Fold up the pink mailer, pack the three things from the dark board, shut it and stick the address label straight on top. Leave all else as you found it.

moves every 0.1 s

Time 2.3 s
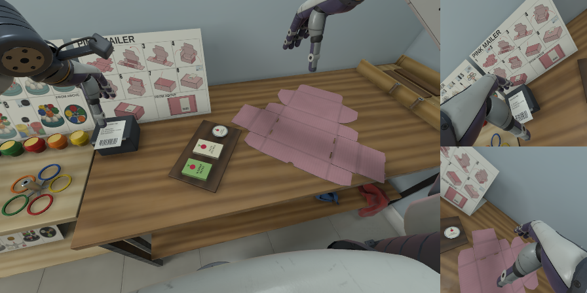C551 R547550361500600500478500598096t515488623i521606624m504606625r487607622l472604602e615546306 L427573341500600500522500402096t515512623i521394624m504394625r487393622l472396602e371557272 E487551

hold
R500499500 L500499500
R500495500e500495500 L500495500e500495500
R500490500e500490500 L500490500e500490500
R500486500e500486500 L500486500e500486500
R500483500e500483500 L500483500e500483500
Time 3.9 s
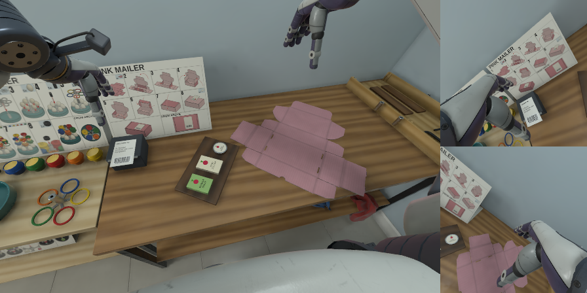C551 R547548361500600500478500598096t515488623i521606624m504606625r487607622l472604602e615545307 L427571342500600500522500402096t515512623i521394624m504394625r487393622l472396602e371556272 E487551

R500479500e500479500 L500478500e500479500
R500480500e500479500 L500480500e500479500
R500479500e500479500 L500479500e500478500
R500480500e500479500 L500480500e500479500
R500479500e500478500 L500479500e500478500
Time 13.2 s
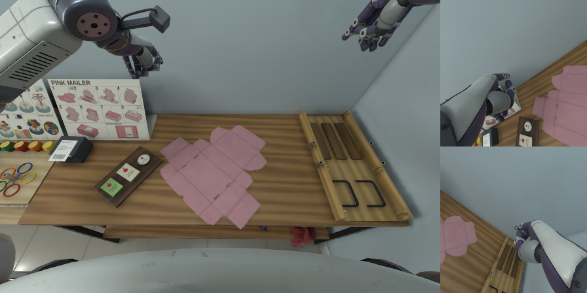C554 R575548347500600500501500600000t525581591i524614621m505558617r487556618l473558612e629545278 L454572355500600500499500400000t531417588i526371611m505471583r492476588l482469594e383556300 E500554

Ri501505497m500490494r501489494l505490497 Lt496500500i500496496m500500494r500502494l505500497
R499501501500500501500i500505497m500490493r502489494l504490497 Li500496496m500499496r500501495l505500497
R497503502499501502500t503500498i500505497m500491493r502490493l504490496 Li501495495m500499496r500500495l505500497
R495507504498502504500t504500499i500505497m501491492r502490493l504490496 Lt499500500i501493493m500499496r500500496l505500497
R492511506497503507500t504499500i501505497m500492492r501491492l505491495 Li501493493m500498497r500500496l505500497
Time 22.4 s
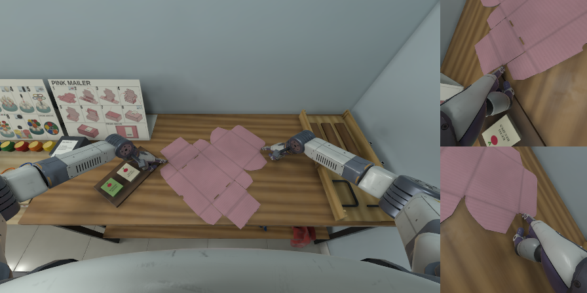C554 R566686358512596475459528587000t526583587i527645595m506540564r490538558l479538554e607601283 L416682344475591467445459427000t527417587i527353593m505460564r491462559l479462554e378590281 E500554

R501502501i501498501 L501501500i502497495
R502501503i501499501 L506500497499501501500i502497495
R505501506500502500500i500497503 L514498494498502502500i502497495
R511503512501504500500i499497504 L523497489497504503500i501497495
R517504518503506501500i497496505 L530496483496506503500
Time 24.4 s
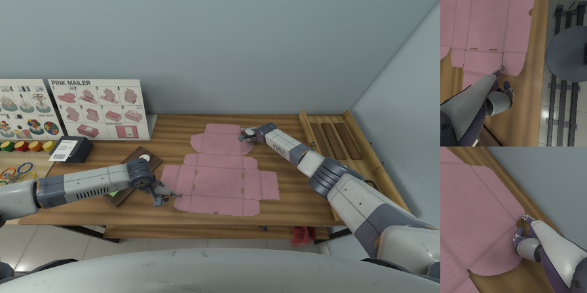C554 R537690390501600495476505597000t526583587i524642599m506540564r490538558l479538554e572608300 L435677306456582463437442448000t527417587i527352591m505460564r491462559l479462554e375590276 E500554

R506482501i505500500e518493501 L495484498i499497495
R509482496498498499500i503502497e521492499 L497484501i500498497
R510487488497497498500i501502497 L498489505500499500500i501500501
R515492475494495497500i499501498 L499495513501497499500i501501502
R521493465492492497500i499501499 L500500520502496498500i500503504
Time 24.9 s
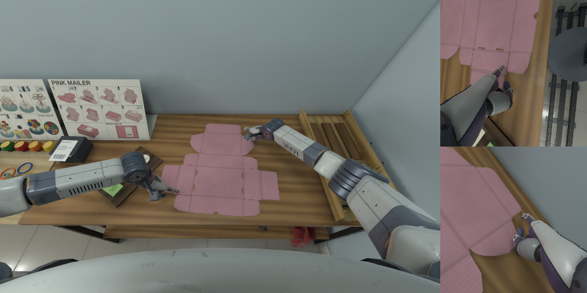C554 R543683383505599490470511595000t526583587i528643597m506540564r490538558l479538554e584605297 L433671309457582463438443446000t527417587i527352592m505460564r491462559l479462554e373586275 E500554

R525494460491491497500 L502503528503495497500i500503504
R525493459491491496500 L502504535504494497500i500500501
R524494459490491496500 L501505538505493496500i500498497
R524493459490491496500 L501506538505493496500i500499498
R524493459491491496500e530486485 L501506538504493496500i500502503
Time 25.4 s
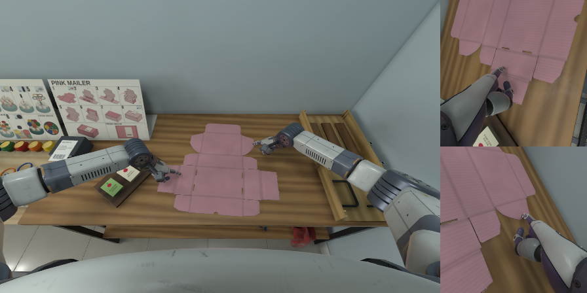C554 R557679360515596476457528586000t526583587i527643597m506540564r490538558l479538554e603602287 L435674328467587464441451435000t527417587i527354594m505460564r491462559l479462554e377589280 E500554

R524494459491491496500 L502505538504493496500i500502503
R524494459490491496500 L502505538505493496500i500502502e511503514
R522494461491492497500 L502505535505493497500i500499499
R514496476494495498500 L500503522503496498500i500497496
R505499491 L500501507
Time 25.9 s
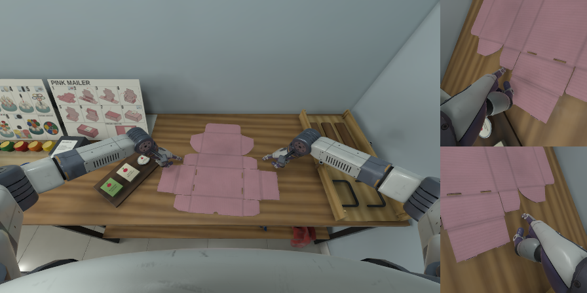C554 R566676342524591467448541575000t526583587i527643597m506540564r490538558l479538554e615595279 L436676344475591466446458427000t527417587i527355596m505460564r491462559l479462554e383591286 E500554

hold
hold
hold
hold
R496503490498497499500 L496506499
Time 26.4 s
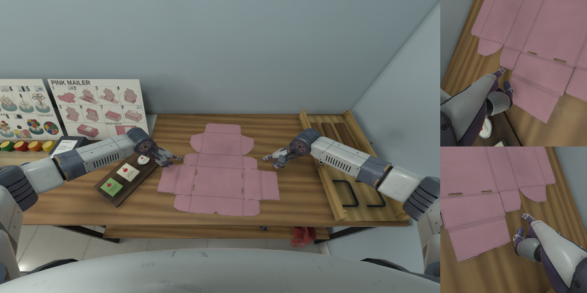C554 R566676342524591466448542575000t526583587i527643597m506540564r490538558l479538554e615595279 L436676344475591467446459427000t527417587i527355595m505460564r491462559l479462554e383591286 E500554

R491506481496494497500 L492512498
R492511484497495497500 L493515498
R496514493498497499500 L497514498500501500500
R500510493498498499500 L498508495499502501500
R501502489498497498500 L498501488497504502500
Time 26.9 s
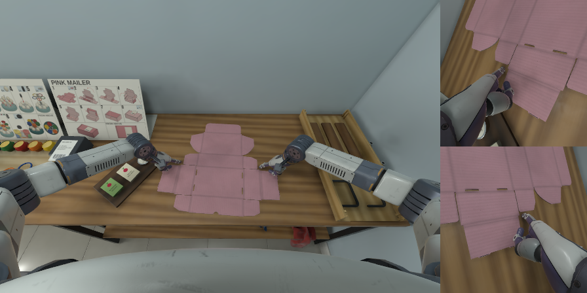C554 R564680335530588464444547569000t526583587i526645595m506540564r490538558l479538554e614597279 L433682342474591466445458428000t527417587i526354594m505460564r491462559l479462554e383593285 E500554

R501498480496494497500i500499502 L497497478495507504500i502497496
R502497475495492495500i501497505 L495495471494509505500i503497495
R501496472494491494500i502494507 L494494467493511506500i504497495
R500496469493490494500i504498502 L496494465493512507500i504497495
R501498466494492495500i506503496 L497495464494510506500
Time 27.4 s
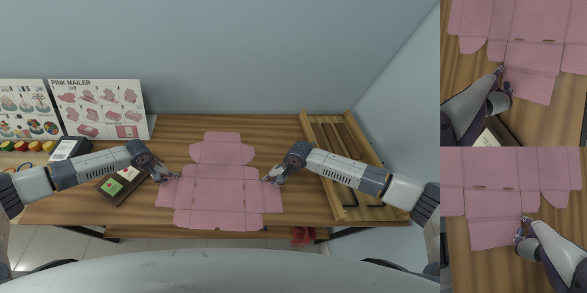C554 R565678322541583463439556556000t526583587i525642599m506540564r490538558l479538554e617595276 L430678326459584464438445444000t527417587i529350588m505460564r491462559l479462554e379590282 E500554

R501500466496495496500i507503496 L498496464495507505500i502499498
R500501467i508503496e508496491 L498498465497504503500i500502503
R499501470i507503495e507496491 L499499468i498506509
R498501476i504503495e505498492 L499500474i498508511
R498501482i500503495 L499501481i499508511
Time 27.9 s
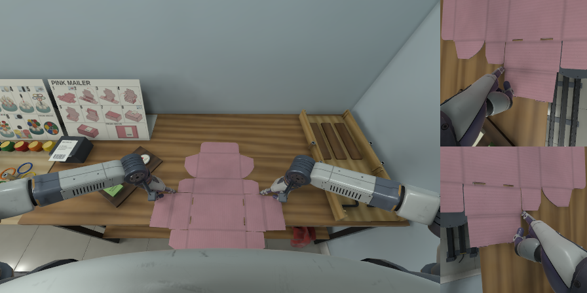C554 R564678308544581462439558554000t526583587i531648590m506540564r490538558l479538554e621593271 L429677310455581463437442448000t527417587i525354595m505460564r491462559l479462554e374588275 E500554

Ri496503496 L500502490i501508510
R501500498i493503496 L499502497i503506507
R502498505i492502497 L498501503i506501501
R503493510i492499501 L497499506i508497496
R502486511500500501500i499496507 L497497507
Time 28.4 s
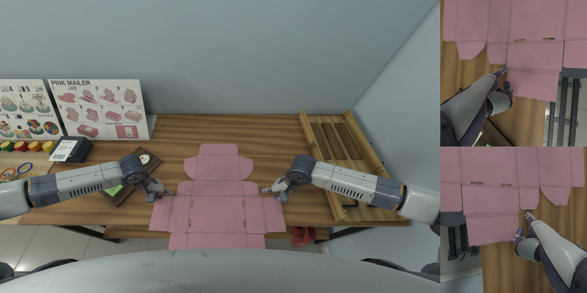C554 R565676308545581462439559553000t526583587i521650588m506540564r490538558l479538554e621593270 L428677309455581463437442448000t527417587i531356596m505460564r491462559l479462554e373587274 E500554

R501482511502499502500i504495508 L499493506i503497496
R502488512504498506500i505495507 L500488504i497496495
R503498515506497509500i503497504 L501485503i495499499
R505505518508496512500 L503487500500499500500
R504508520509495514500i501499501 L504492496i498502503
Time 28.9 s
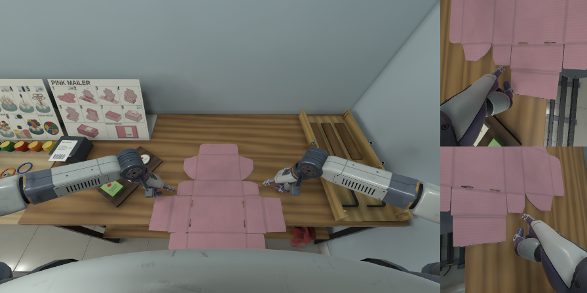C554 R566673317533590473428543554000t526583587i526644596m506540564r490538558l479538554e624589268 L429671310455581462438441448000t527417587i528353593m505460564r491462559l479462554e372585275 E500554

R505509521509495514500 L506496491501498499500i499502503
R505509521510496514500 L509498486502496498500e497497496
R505509521510496515500 L513499480502495498500i499500500
R505510520510495515500 L516499476502495498500i500499499
R505510522510495514500 L517499473502494498500
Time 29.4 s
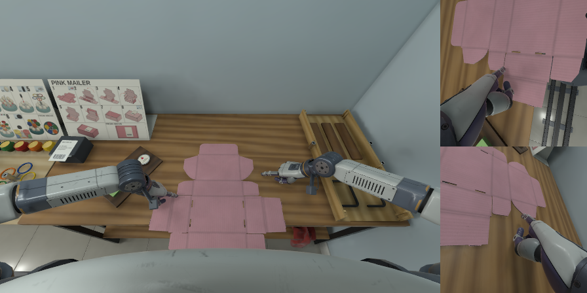C554 R568679329509599492416512552000t526583587i527643597m506540564r490538558l479538554e626588264 L435670300461584462440445442000t527417587i527355595m505460564r491462559l479462554e371585272 E500554

R505510522510495514500 L516499474502494498500i500499499
R504511523510495514500 L516499474502494498500
R502511523509495514500 L517499474502494498500
R498511524509495515500 L517499473502494498500
R496511526509495516500 L517499474502494498500
